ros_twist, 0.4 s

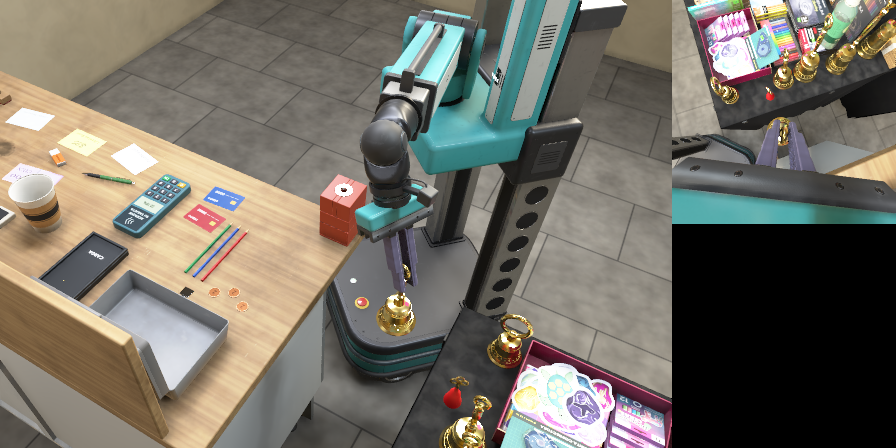R 332 547 301, -12 36 -93, 95 30 -1, 15. Camera 658 1141 1144, -21 -66 -73, -96 27 3

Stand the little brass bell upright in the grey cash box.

twist: {linear: {x: 0.214, y: -0.079, z: 0.063}, angular: {x: 0.00, y: 0.00, z: -0.57}}
gripper: {position: 0.000}
